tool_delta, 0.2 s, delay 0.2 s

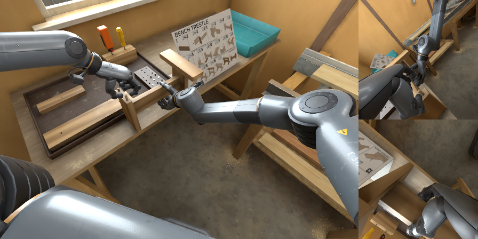R -72 518 546, -65 2 76, 2 100 -1, 63, tips 17 7 124, 27 87 125, 6 87 124, -16 87 121. L -187 419 416, 3 100 -5, -90 0 -44, 9, tips 17 -28 107, 26 -64 109, 6 -43 74, -13 -41 65. Base. Camera 1465, 0 80 60, 100 0 0

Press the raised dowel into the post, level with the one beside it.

R500502500500500500485t505549486i501474497m497484497r496494500 L495517492500500500501t500500500i500500500m500500500r500500500 B500500500
